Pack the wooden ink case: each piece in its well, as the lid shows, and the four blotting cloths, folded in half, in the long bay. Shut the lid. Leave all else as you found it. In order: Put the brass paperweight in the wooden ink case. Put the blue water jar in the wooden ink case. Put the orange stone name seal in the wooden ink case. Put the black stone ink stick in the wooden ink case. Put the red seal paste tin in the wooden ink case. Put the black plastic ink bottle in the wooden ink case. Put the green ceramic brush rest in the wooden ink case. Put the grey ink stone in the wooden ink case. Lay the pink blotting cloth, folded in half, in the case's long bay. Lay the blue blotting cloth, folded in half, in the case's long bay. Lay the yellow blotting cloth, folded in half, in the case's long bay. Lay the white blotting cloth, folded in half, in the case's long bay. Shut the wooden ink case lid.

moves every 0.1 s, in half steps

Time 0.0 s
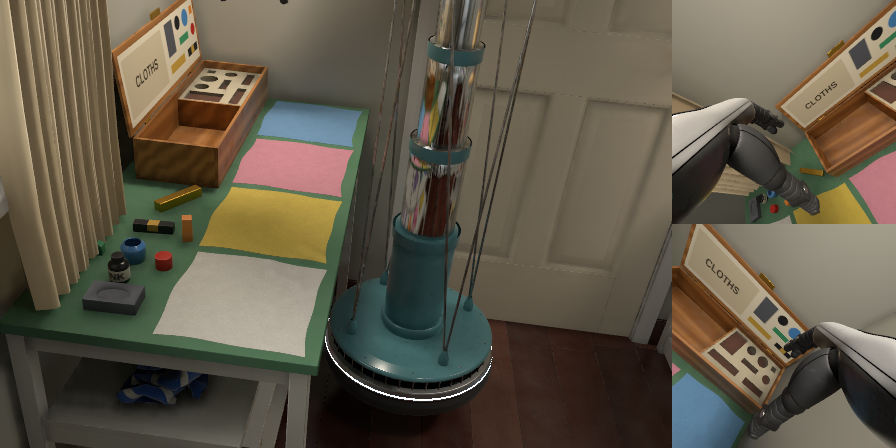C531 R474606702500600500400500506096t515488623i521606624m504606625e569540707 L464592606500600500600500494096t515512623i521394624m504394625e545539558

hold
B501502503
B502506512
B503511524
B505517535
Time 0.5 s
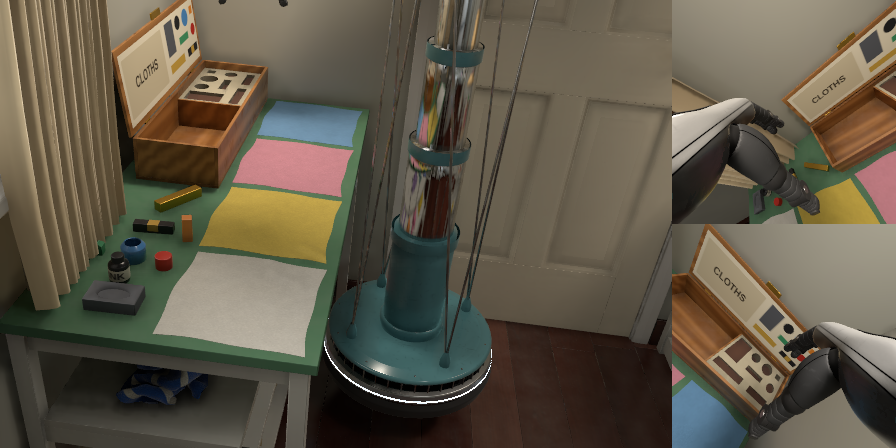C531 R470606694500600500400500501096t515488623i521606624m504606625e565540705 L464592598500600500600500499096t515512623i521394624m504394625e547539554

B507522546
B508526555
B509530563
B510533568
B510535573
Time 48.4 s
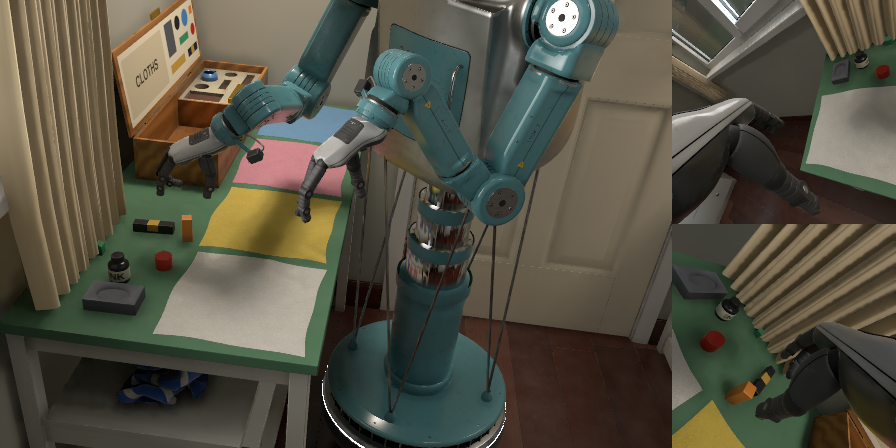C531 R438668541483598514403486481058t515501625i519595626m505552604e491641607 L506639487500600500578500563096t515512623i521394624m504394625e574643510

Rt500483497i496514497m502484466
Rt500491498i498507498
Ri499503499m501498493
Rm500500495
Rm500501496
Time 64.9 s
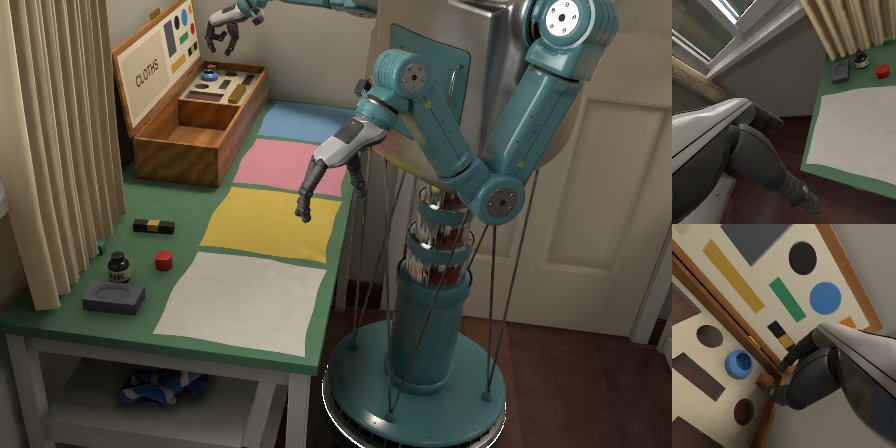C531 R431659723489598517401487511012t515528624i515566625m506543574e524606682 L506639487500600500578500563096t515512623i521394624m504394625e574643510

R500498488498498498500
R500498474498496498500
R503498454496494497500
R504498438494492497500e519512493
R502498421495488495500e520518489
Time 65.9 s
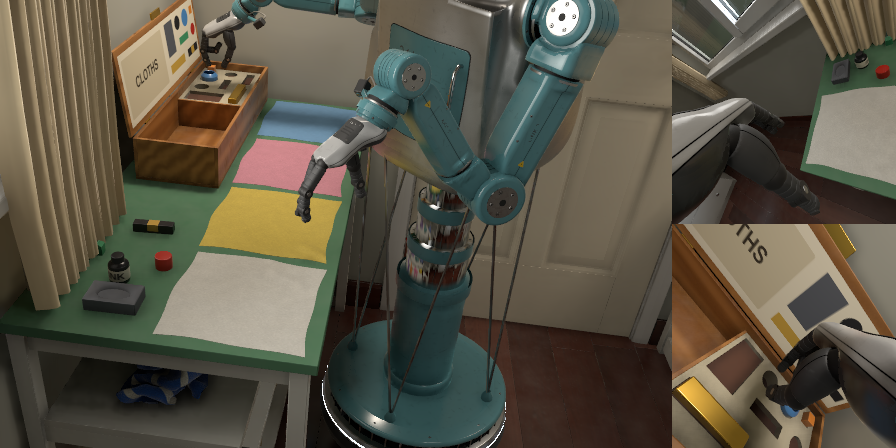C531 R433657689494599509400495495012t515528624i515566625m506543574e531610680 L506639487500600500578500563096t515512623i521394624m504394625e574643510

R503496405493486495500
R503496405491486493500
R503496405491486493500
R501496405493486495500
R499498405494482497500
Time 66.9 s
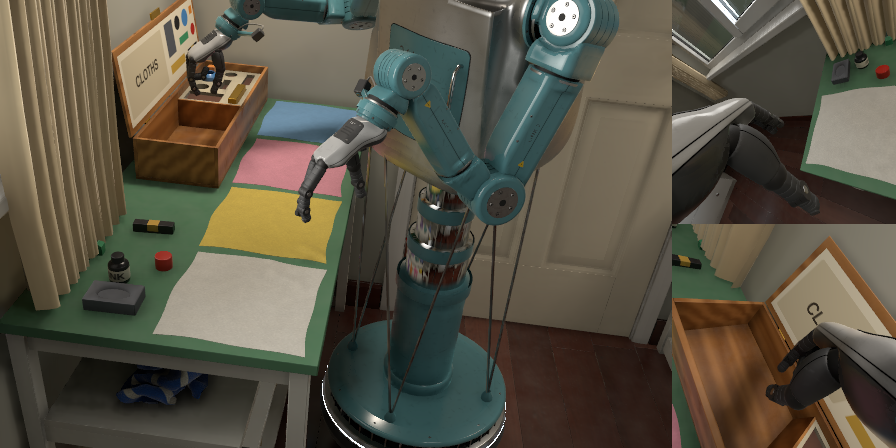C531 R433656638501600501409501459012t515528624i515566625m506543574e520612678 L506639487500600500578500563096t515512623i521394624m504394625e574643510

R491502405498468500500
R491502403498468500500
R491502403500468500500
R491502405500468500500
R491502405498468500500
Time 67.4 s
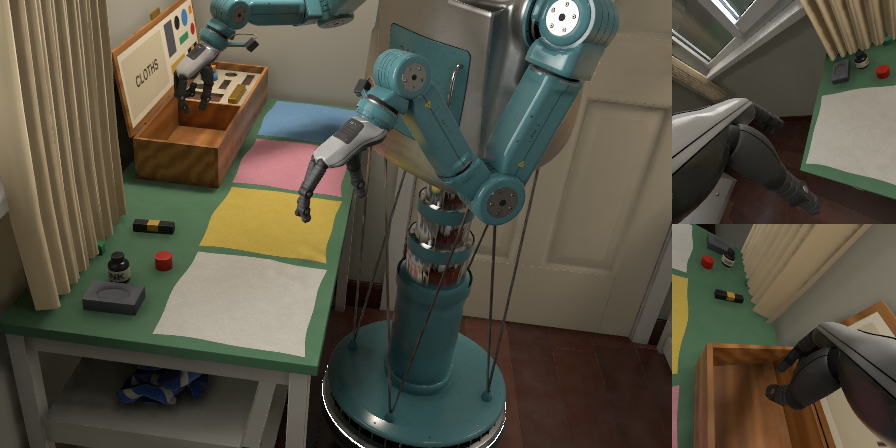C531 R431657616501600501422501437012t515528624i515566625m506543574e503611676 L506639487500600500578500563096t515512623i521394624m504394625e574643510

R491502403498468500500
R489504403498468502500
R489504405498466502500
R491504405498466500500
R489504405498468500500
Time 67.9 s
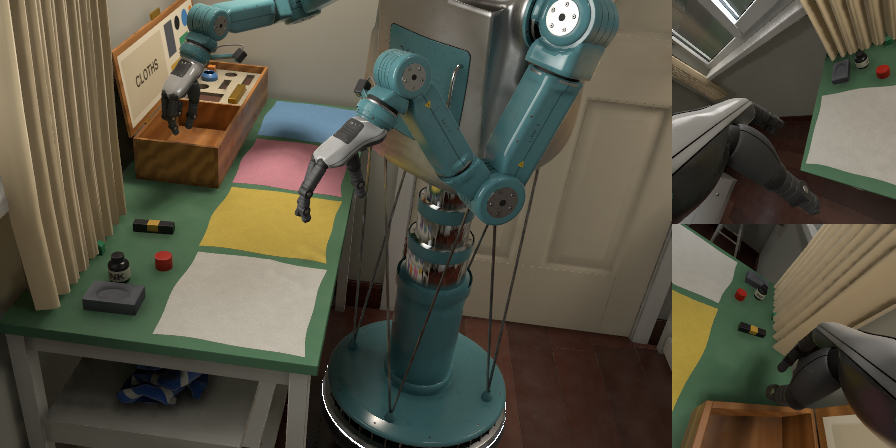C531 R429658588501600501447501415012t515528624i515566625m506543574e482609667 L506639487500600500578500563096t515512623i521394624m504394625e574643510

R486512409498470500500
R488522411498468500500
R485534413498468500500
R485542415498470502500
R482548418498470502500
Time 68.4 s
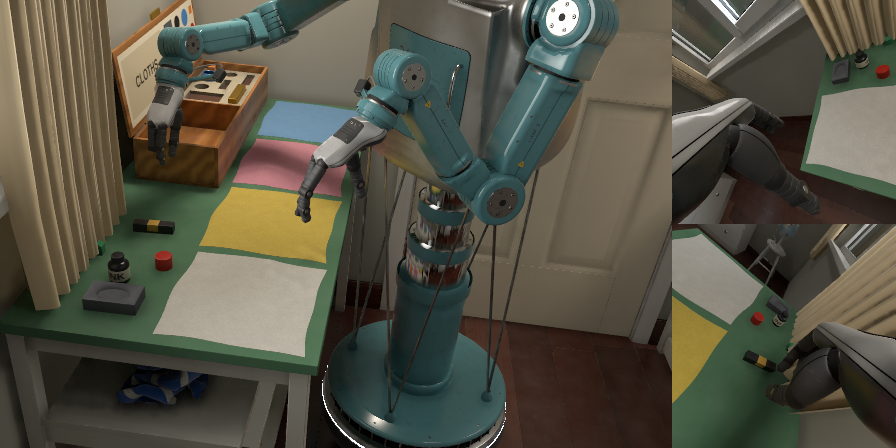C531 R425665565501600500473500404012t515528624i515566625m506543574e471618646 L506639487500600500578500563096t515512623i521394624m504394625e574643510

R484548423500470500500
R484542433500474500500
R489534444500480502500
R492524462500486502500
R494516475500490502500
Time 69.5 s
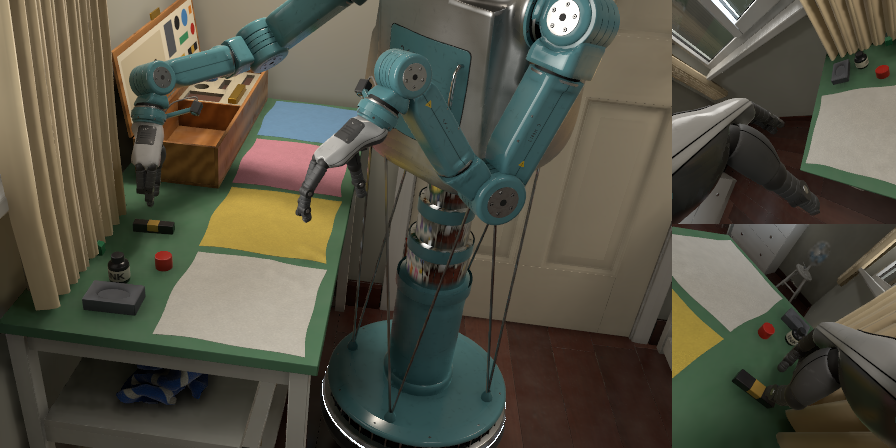C531 R422676547500600500497500400012t515528624i515567625m506543574e467623624 L507639487500600500578500563096t515512623i521394624m504394625e574643510

Rt500476502i500525502m499510532
Rt500467499i504531499m498538547
Rt501471498i503525498m497560540
Rt500480496i503517496m499554520
Rt500490498i503508498m500527503
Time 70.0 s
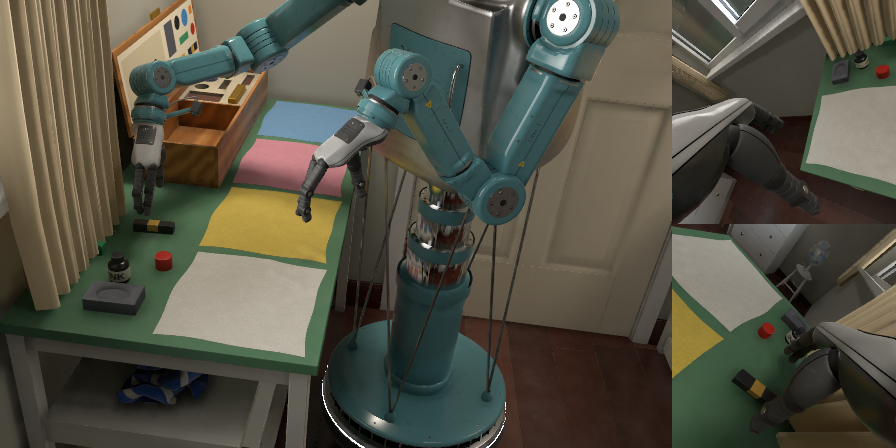C531 R422676547500600500497500400092t515492624i518602625m503595626e467623624 L507639487500600500578500563096t515512623i521394624m504394625e574643510

Ri503504499m501511499
hold
hold
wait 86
Rt500506502i500495502m500499500
R498504500t500512501i500489501m500493500
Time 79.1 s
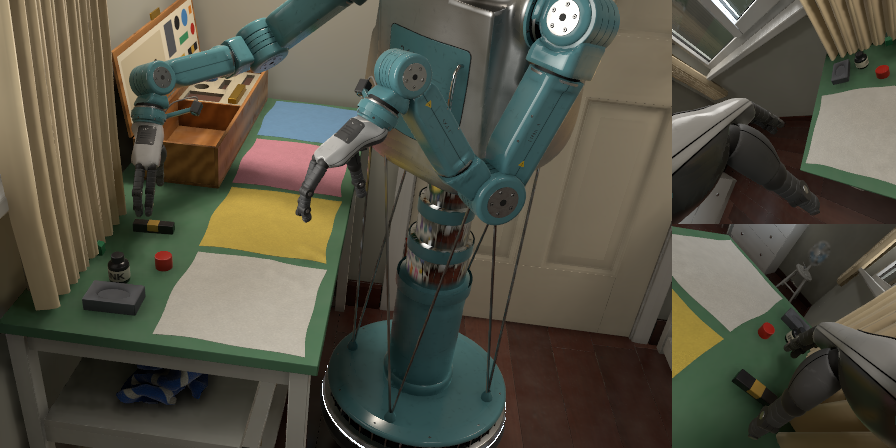C531 R422676547500600500497500400096t515489623i521605624m504606625e467623624 L507639487500600500578500563096t515512623i521394624m504394625e574643510

R498508500t500516501i500486501m500488500
R498512500i500489500m500488500
R498512500t500510500i500490500m500488500
R498514500t500511500i500489500m500488500
R498514500t500514500i500489500m500488500
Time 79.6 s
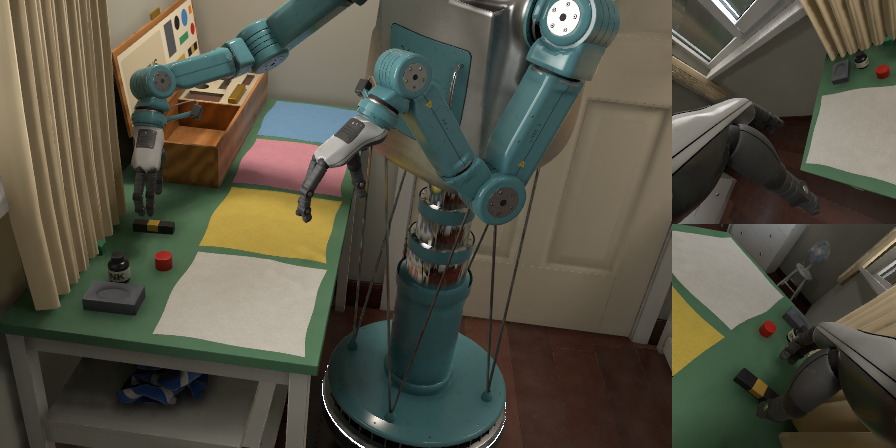C531 R421678547500600500496500400068t515506624i521588626m504591625e467623623 L507639487500600500578500563096t515512623i521394624m504394625e574643510

R498514500t500512500i500489500m500488500
R498514500t500509500i500494500m500488500
R498514500t500502500i500495500m500495500
R498514500t500502500i500496500m500495500
R498514500m500499500
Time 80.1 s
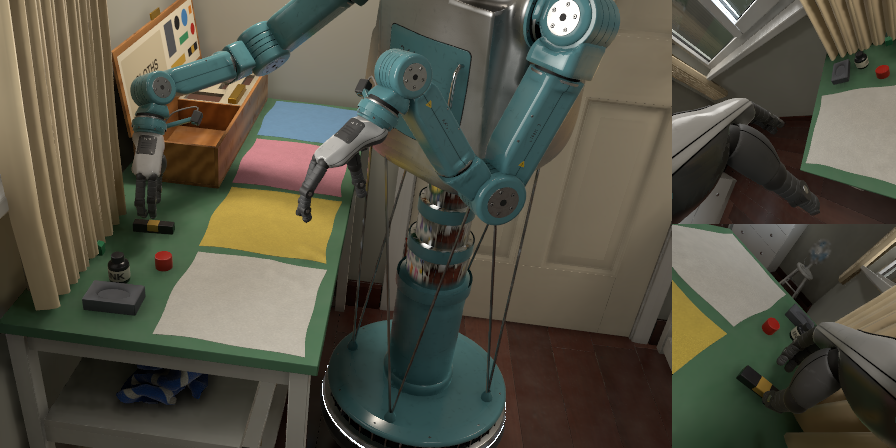C531 R422681547500600500496500400040t515519625i521575626m504575626e468624622 L507639487500600500578500563096t515512623i521394624m504394625e574643510

R496514499t501506499i500494499m500497499
R498514500t500501500i500498500m500499500
R498514500i500500499m500499500
R498514500i500502500
R498514500
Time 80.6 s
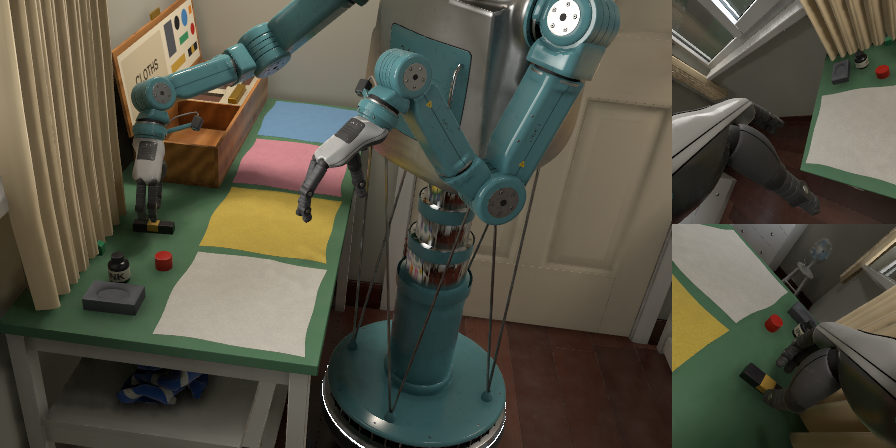C531 R421684547500600500496500400036t515521624i521572625m504573625e468625621 L507639487500600500578500563096t515512623i521394624m504394625e574643510

R496516499
R496514499
R496516499
R496516499
R496516499500502498500
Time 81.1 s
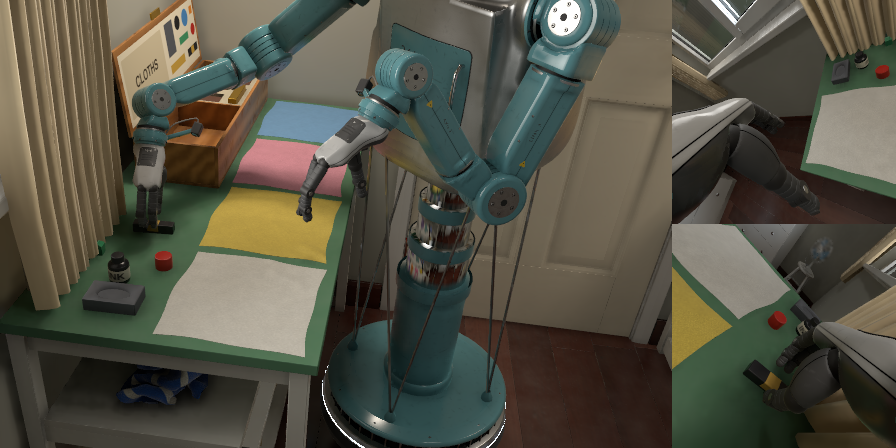C531 R421687547500600500496500400036t515521625i521572625m504573625e469625620 L507639487500600500578500563096t515512623i521394624m504394625e574643510

R496516499
R496516499
R496516499
R496514499500500500500
R496512499
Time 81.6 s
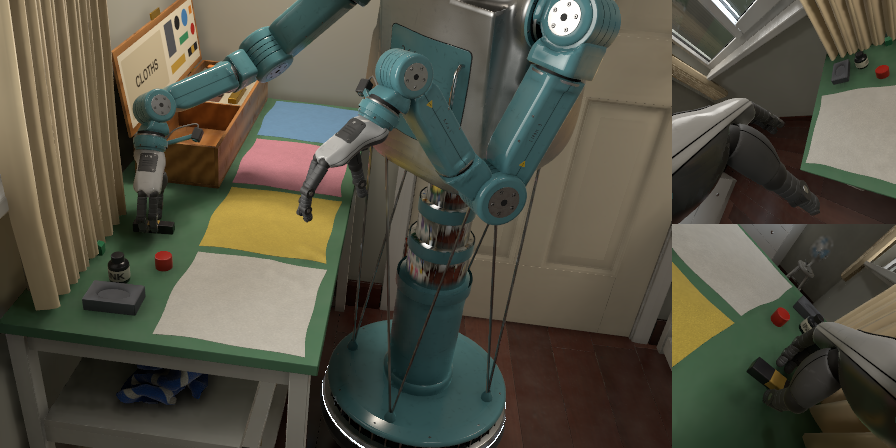C531 R422690547500600500496500400036t515521625i521572625m504573625e469626618 L507639487500600500578500563096t515512623i521394624m504394625e574643510

R496510499
hold
hold
hold
Rt500506500i500496500m500495500
hold
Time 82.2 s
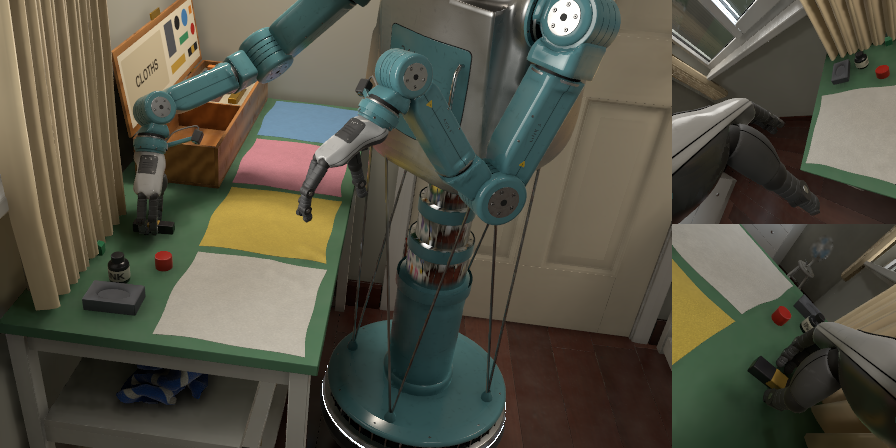C531 R422691547500600500496500400032t515523625i521571625m504571625e469626618 L507639487500600500578500563096t515512623i521394624m504394625e574643510

Ri500496500m500495500
Rt500505500i500496500m500495500
Rt500505500i500496500m500495500
Rt500505500i500496500m500495500
Rt500505500i500496500m500495500
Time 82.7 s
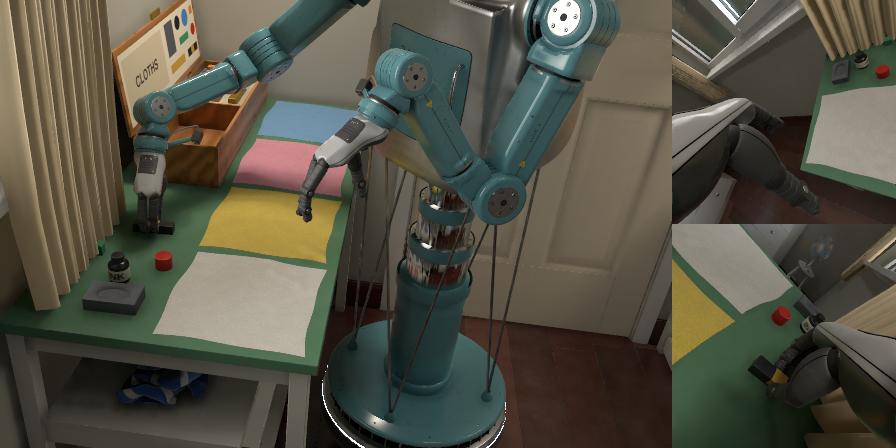C531 R422691547500600500496500400019t515530625i521565625m504563626e469626618 L507639487500600500578500563096t515512623i521394624m504394625e574643510

Rt500500499i500496500m500495500
Ri500495500m500500499
Rt500504499i500499500m500498499
Rt501513497i500496498m500497498
Rt502520495i499493497m500494498
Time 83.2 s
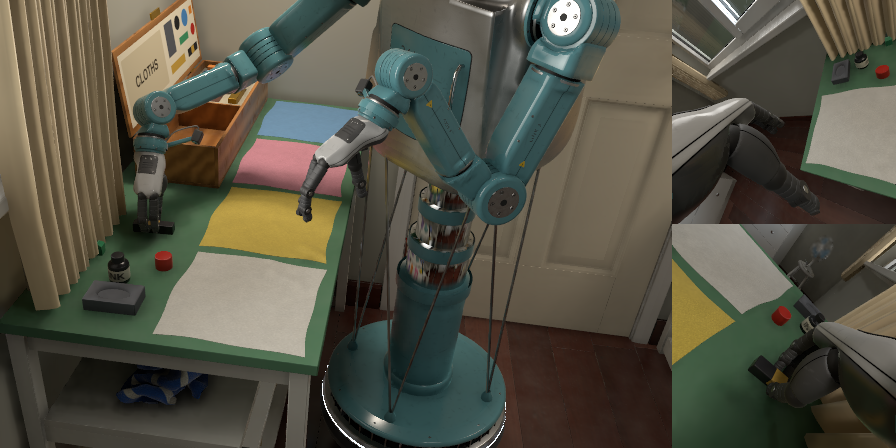C531 R422691547500600500496500400016t515531624i521562625m504562625e469626618 L507639487500600500578500563096t515512623i521394624m504394625e574643510

Rt502520493i499490496m500493497
Rt501519494i499489496
Rt501518494
Rm500492497
hold
R496502499
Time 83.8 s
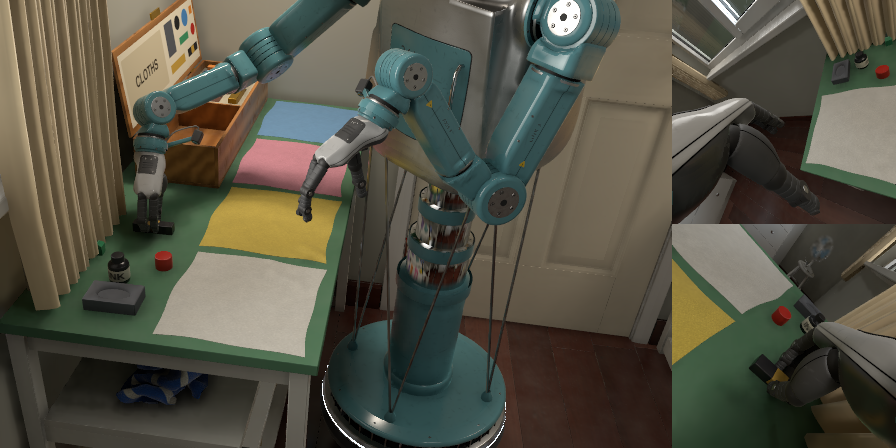C531 R422691547500600500496500400014t516533624i521562625m504562625e469626618 L507639487500600500578500563096t515512623i521394624m504394625e574643510

R496492501500502500500
R498480502500504500500
R500456502500508500500
R502438502500510500500
R507428507500512500500
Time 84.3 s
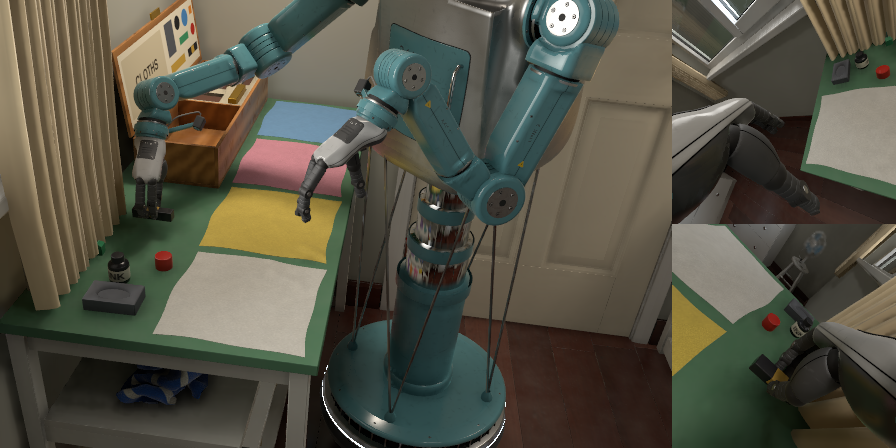C531 R422682547500600500490500401014t516533624i521562625m504562625e469625623 L506639487500600500578500563096t515512623i521394624m504394625e574643510

R507420507500516500500
R508420511500516500500
R507426517500516500500
R509442534500520498500
R510460552500524498500t500517494
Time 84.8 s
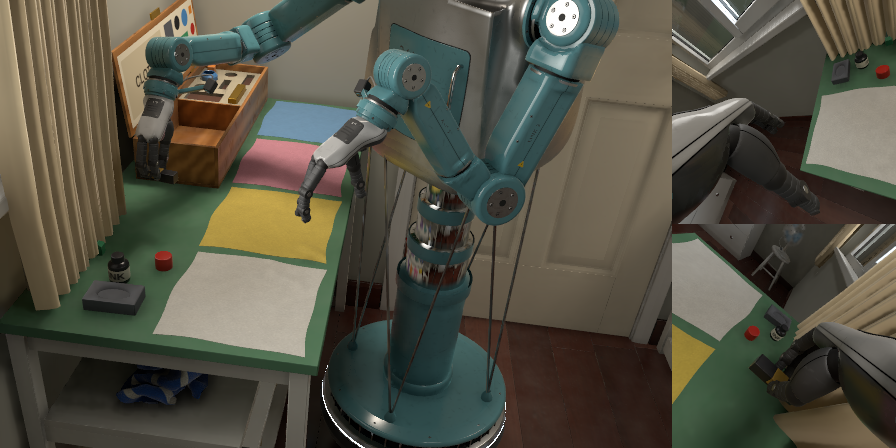C531 R424663553500600500473500404014t516533624i521562625m504562625e468621634 L506639487500600500578500563096t515512623i521394624m504394625e574643510

R508476568500526500500
R510488580500526500500
R509496586500526500500
R511498587500526498500e536476579
R511498587500528498500
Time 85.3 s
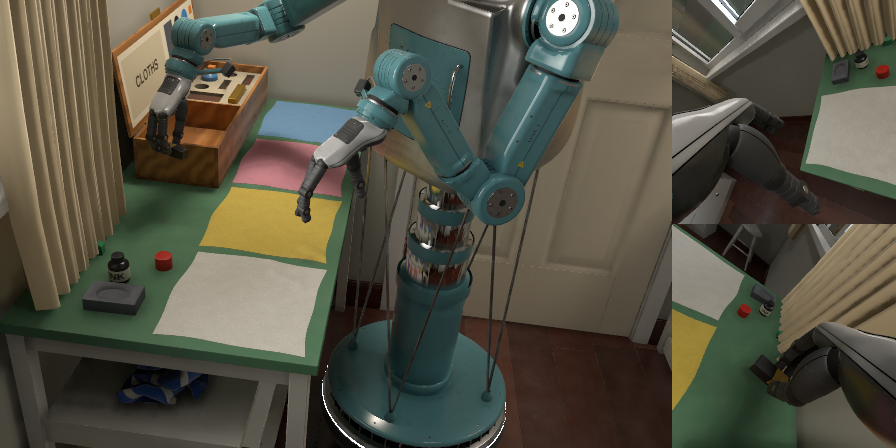C531 R426661575501600500451500413014t515532624i521562625m504562625e475616655 L506639487500600500578500563096t515512623i521394624m504394625e574643510

R511498587500528500500
R509498586500526500500
R511498587500526500500
R511498587502526500500
R511498587502528498500
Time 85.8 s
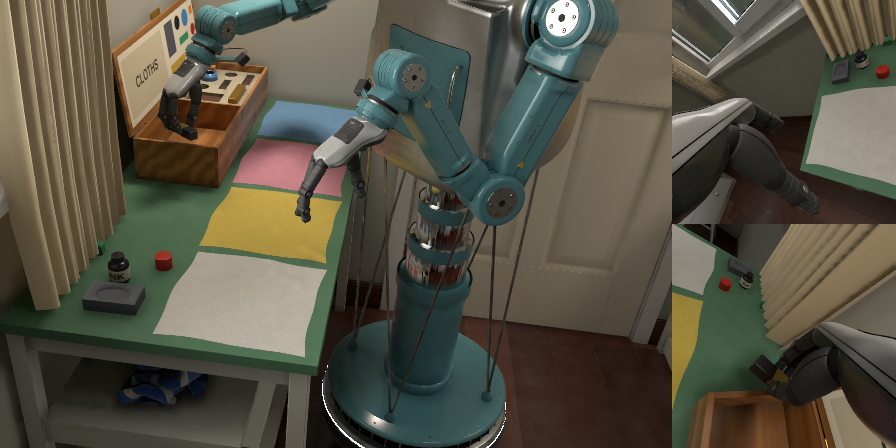C531 R429660598500600499431499428014t515532624i521562625m504562625e487607672 L506639487500600500578500563096t515512623i521394624m504394625e574643510

R511498587502528498500
R510500589502528498500
R510500591502528500500
R510498591502528500500
R510498589502526500500
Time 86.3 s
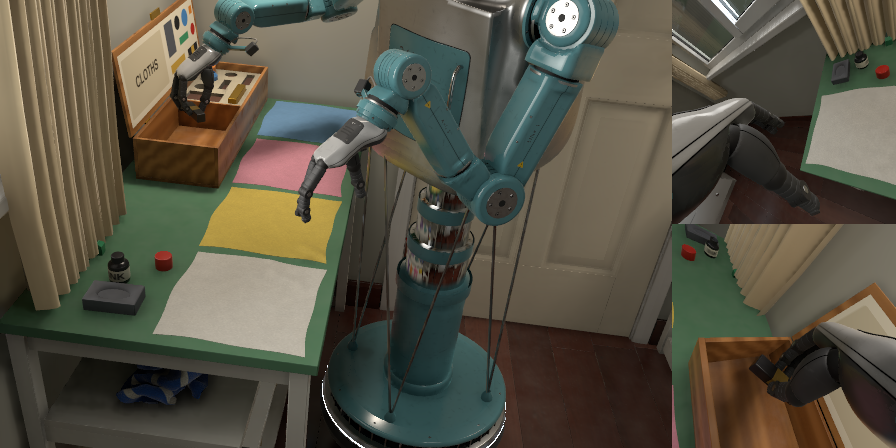C531 R431659621500600500415500448014t515532624i521562625m504562625e506608679 L506639487500600500578500563096t515512623i521394624m504394625e574643510

R511498587500526498500
R513500587500526498500
R513500587502526500500
R515500587502522500500
R515502585500520500500
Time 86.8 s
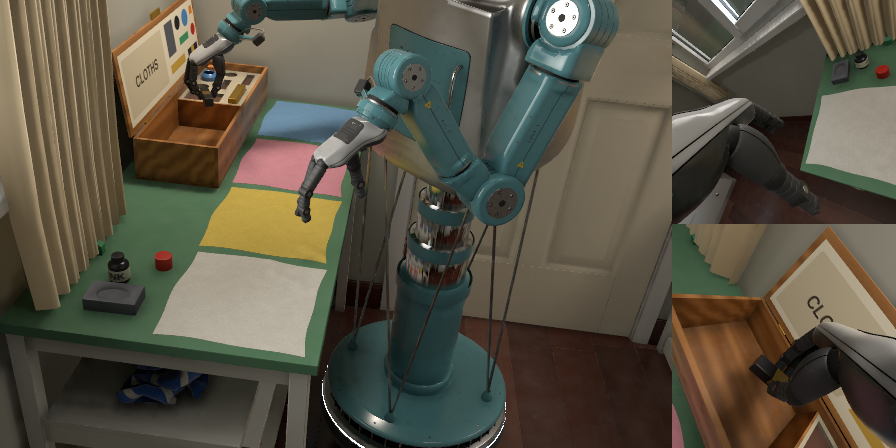C531 R434659644500600500405500467014t515532624i521562625m504562625e522608681 L506639487500600500578500563096t515512623i521394624m504394625e574643510

R517502586500518500500e547500497
R517502586502518500500e544514489
R517502586502518500500t499517495i500490497e538514488
R517502586500516500500e531504493
R519502588500516500500e526510488
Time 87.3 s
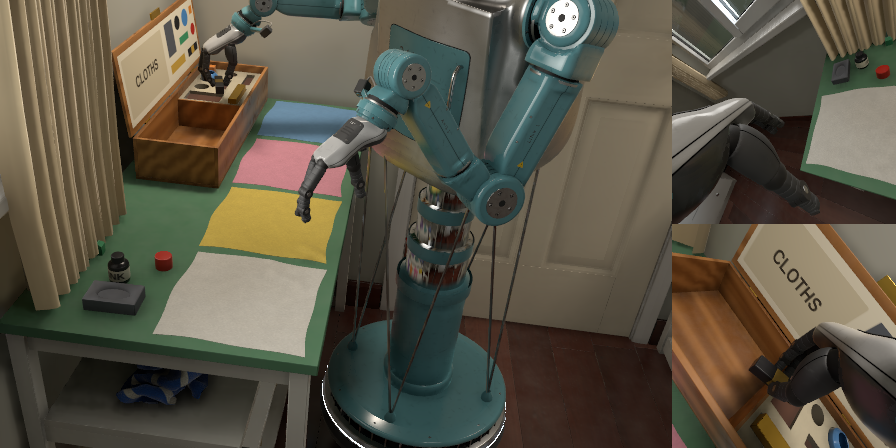C531 R439659667500600499402500483015t514532624i521562625m504562625e533610679 L506639487500600500578500563096t515512623i521394624m504394625e574643510

R519502588500518500500e523516485
R517504586502518500500e515508492
R517504586502518498500
R517502586500518500500
R519502586500518500500t501518494m501491496
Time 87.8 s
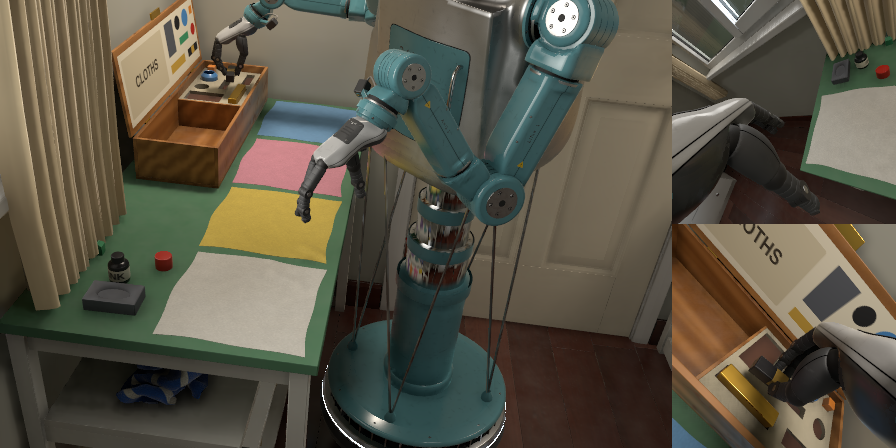C531 R443660690500600499400500499015t514532625i521562625m504562625e537611678 L506639487500600500578500563096t515512623i521394624m504394625e574643510

R519502586502516500500
R517502586502516500500
R518510582500516500500
R519518576500514500500
R517528561
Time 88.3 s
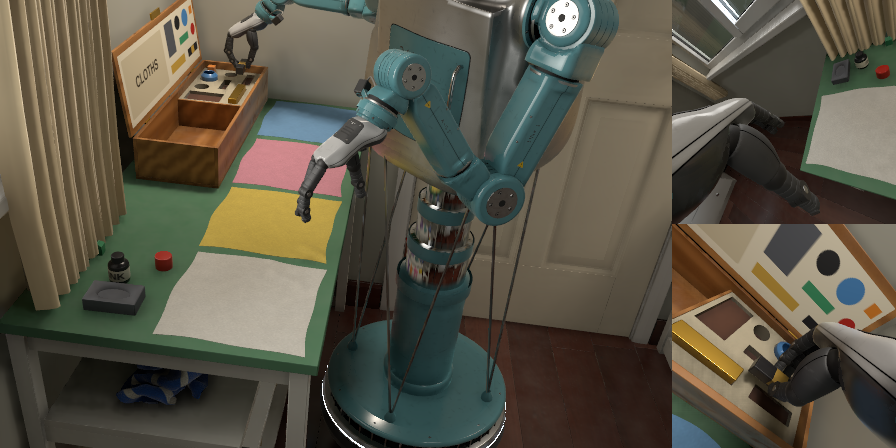C531 R448663711500600499401500512015t514532625i521562625m505562625e536609679 L506639487500600500578500563096t515512623i521394624m504394625e574643510

R513534547
R510530530
R507520519
R505510509
Rt502518494
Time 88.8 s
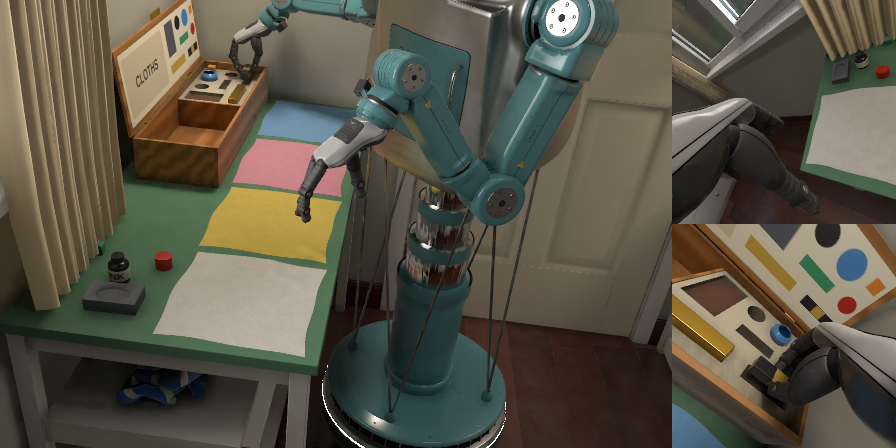C531 R450669717500600499401500512015t514532625i521562625m505562625e533611679 L506639487500600500578500563096t515512623i521394624m504394625e574643510

hold
hold
hold
R502504500500502500500
R504508501500504500500
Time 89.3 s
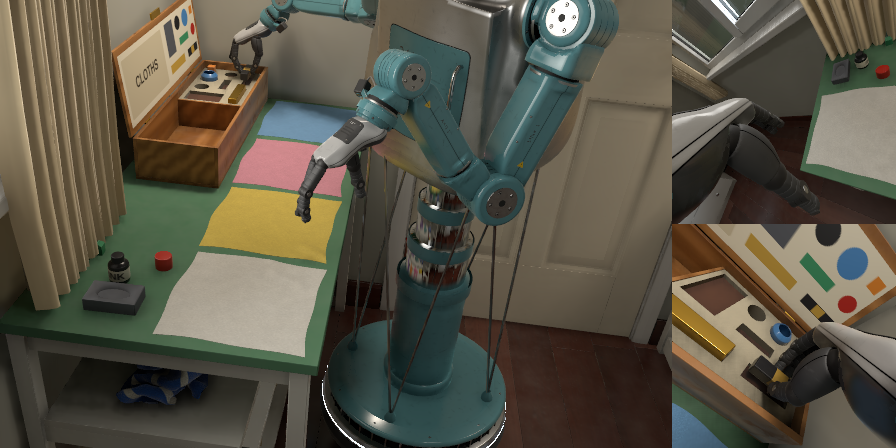C531 R450669717500600499401500513015t514532625i521562625m505562625e533611678 L506639487500600500578500563096t515512623i521394624m504394625e574643510

R504508499500504500500
R502508498
R502508500
R502510500
R500508500
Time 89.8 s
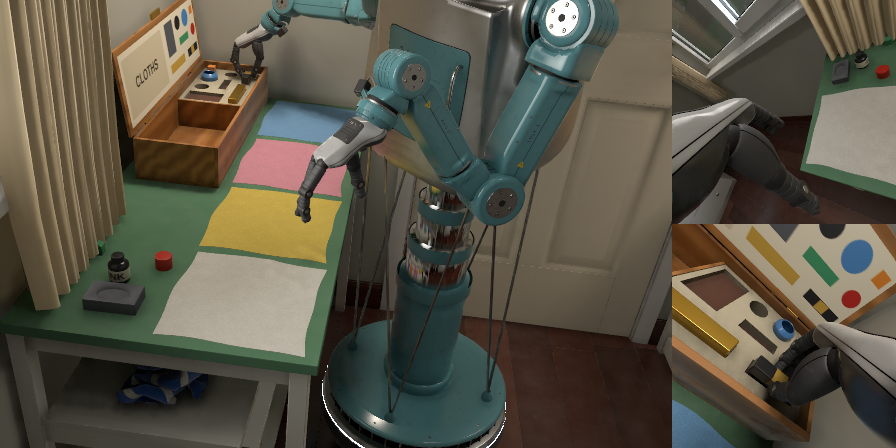C531 R451672717500600499401500514015t514532625i521562625m505562625e534612678 L506639487500600500578500563096t515512623i521394624m504394625e574643510

R500508500
R500508500
R500508500
hold
hold
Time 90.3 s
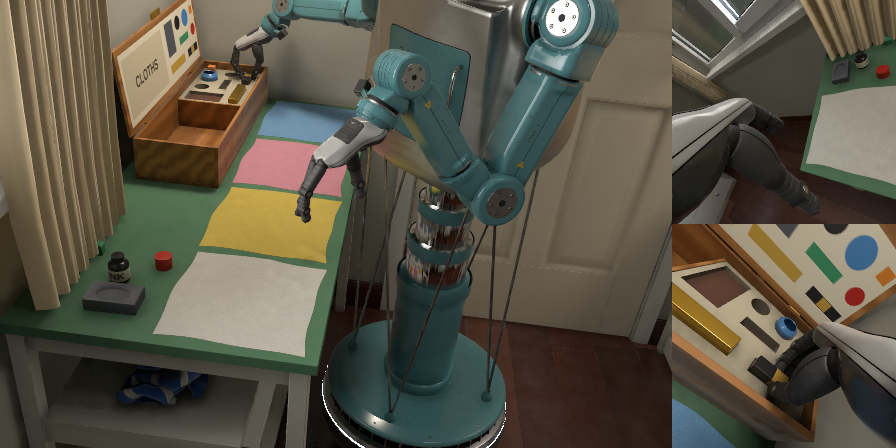C531 R451673717500600499401500514015t514532625i521562625m505562625e533613677 L506639487500600500578500563096t515512623i521394624m504394625e574643510

Rt500501499i500504500m500505500
Rt499492500
Ri499504499m500505499
Rt499491499i499504499m500505499
Rt500499500i500504500m500502500
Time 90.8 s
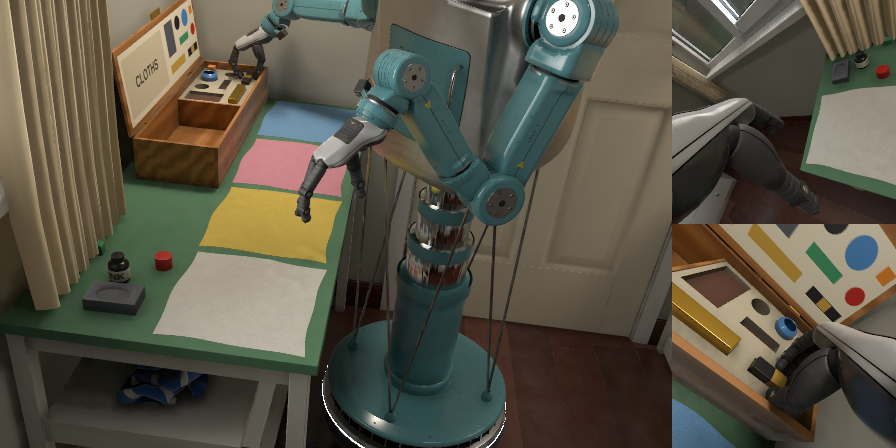C531 R451673717500600499401500514028t513524624i520567624m505568624e533613677 L506639487500600500578500563096t515512623i521394624m504394625e574643510

Rt500503500i501502501m500500501
Rt501506501i501500501
hold
hold
Rt500502500
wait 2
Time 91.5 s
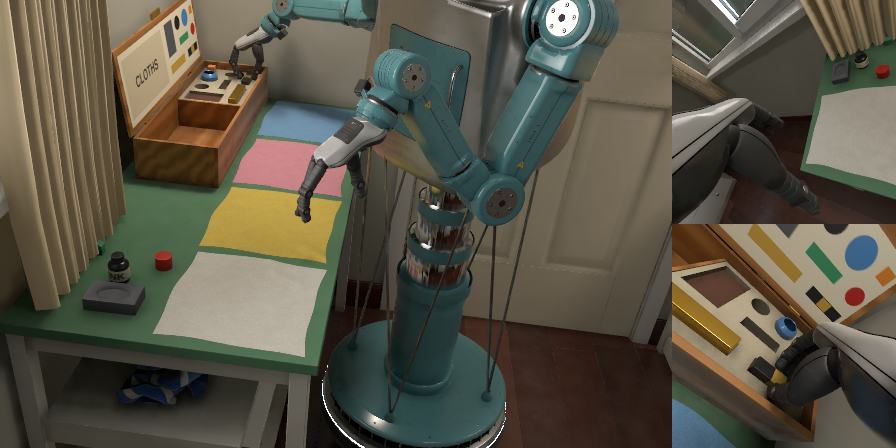C531 R451673717500600499401500514022t514530625i521568625m505567625e533613677 L506639487500600500578500563096t515512623i521394624m504394625e574643510

R500496500
R500490500
R498482500
R498476500
R498474500
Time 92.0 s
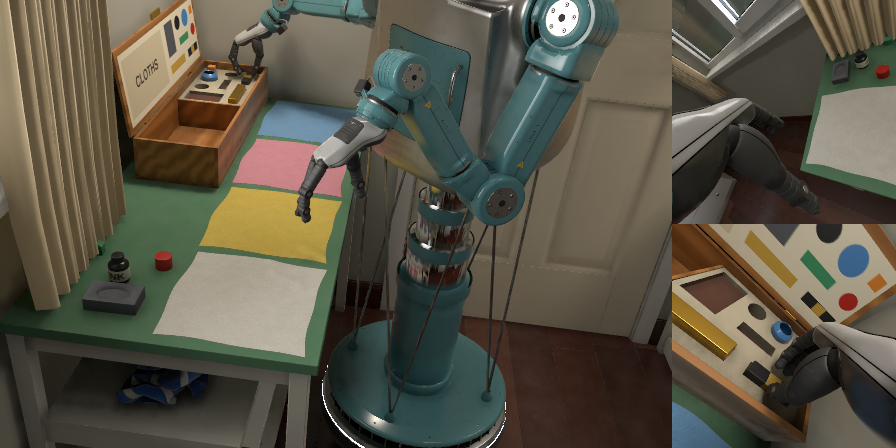C531 R450669717500600500401500514022t514531625i521568625m505567625e534611678 L506639487500600500578500563096t515512623i521394624m504394625e574643510

R500478500
R498484500
R498488500
hold
hold
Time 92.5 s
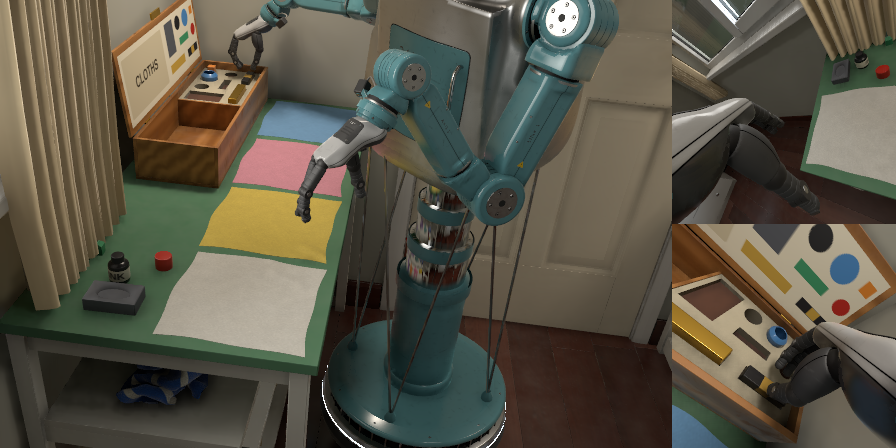C531 R450666717500600499401500514022t514531625i521568625m505567625e535610679 L506639487500600500578500563096t515512623i521394624m504394625e574643510

hold
R498498490t501492500i500503500m500504500
R492494474t501486500i500509500m500509500
R487490455500498500500t501486500i500510500m500510500
R483486441500496500500
